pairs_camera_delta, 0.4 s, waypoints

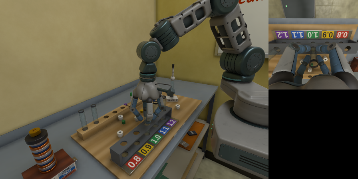R 52 113 561, 2 93 37, -100 5 -7, 31, tips 0 -25 157, 25 0 157, 0 25 157, -25 0 157. Base. Camera 424, -6 -93 -36

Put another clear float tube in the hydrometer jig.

position x=-6 y=-50 z=-19 rotation rx=-0.1 ry=+0.8 rz=-1.9 grip=+2 thumb thumb_x=+0 thumb_y=-1 thumb_z=+0 index index_x=+1 index_y=+0 index_z=+0 middle middle_x=+0 middle_y=+1 middle_z=+0 ring ring_x=-1 ring_y=+0 ring_z=+0 | base forward=+0 left=+0 turn_left=+0.0
